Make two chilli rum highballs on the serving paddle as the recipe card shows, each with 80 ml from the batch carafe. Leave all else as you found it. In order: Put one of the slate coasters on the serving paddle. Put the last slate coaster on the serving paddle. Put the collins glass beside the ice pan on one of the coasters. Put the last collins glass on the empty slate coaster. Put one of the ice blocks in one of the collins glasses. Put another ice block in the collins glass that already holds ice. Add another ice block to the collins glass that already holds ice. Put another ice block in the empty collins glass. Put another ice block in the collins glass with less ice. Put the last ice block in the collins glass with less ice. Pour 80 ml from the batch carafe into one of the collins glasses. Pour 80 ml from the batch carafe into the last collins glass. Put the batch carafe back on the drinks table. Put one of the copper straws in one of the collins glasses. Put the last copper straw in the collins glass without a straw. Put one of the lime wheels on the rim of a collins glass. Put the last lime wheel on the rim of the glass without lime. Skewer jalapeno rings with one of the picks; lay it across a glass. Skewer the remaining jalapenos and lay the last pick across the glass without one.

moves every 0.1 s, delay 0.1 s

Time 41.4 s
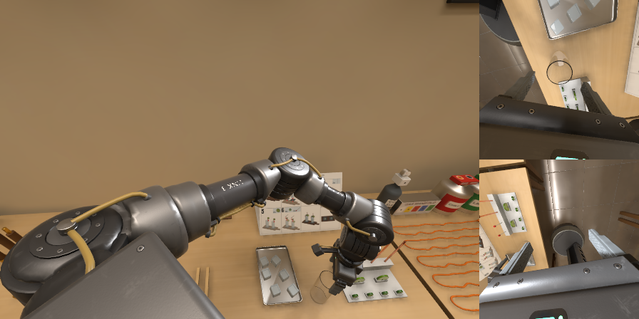C537 R641614247500600500522500402110e647526190 L579666309500600500538500593090e528572329 E541537

R521510495500522500500
R516508497500516499500
R508505498500509499500
hold
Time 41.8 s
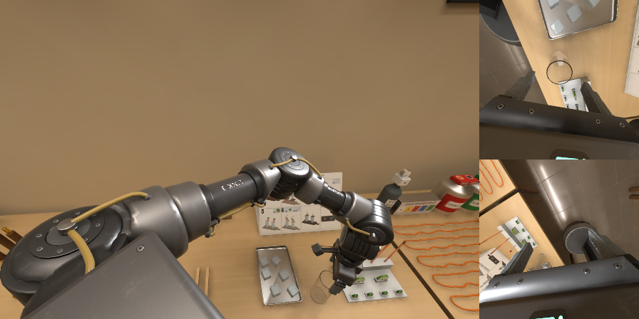C537 R652619245500600500485500401110e648530188 L579666309500600500537500593090e528572330 E541537

hold
R500499500
L500501500
L499511500
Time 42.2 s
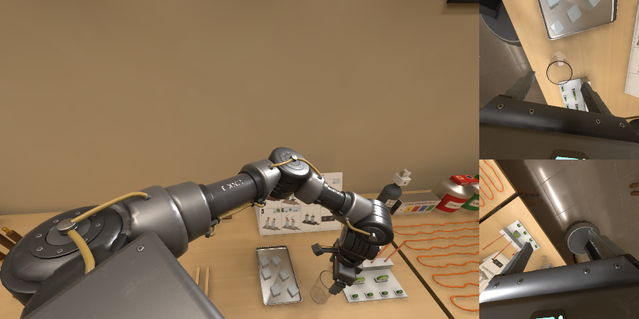C537 R652619245500600500482500402110e648530188 L579666309500600500537500593090e528572329 E541537

L498523501
L498532501
L500533500
L500530500
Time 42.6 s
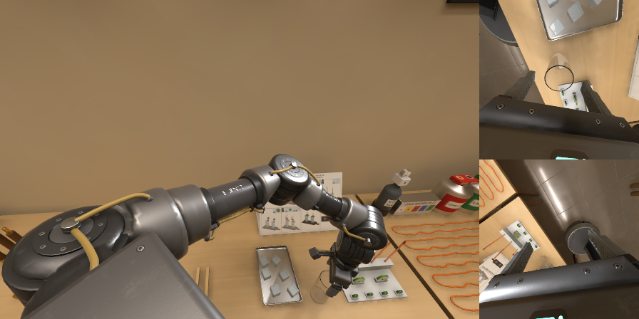C537 R652619245500600500482500402110e648530188 L579673309500600500537500593090e528577328 E541537

L500523500
L500513500
hold
hold
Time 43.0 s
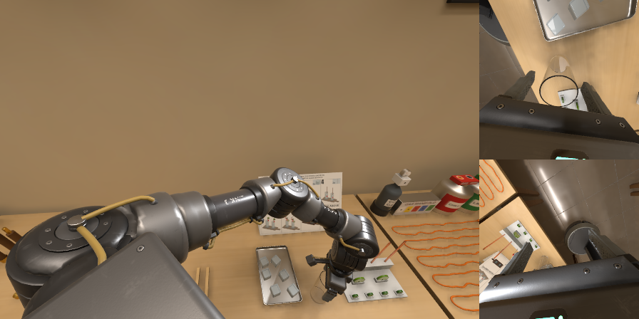C537 R652619245500600500482500402110e648530188 L578683309499600500537500593090e528584324 E541537

L500499500500500499462
hold
L500500500
hold
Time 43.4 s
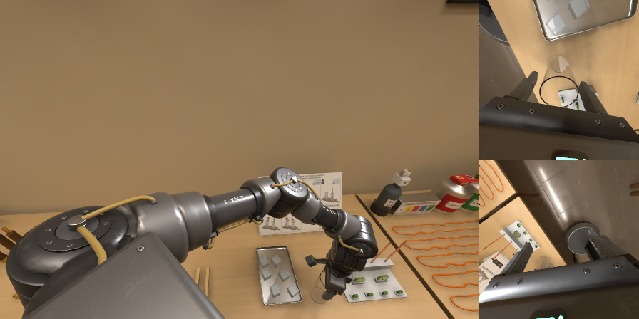C537 R652619245500600500482500402110e648530188 L579683309500600500538500593073e528584325 E541537

hold
hold
hold
L500500500500500500490
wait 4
L500486500e501488505
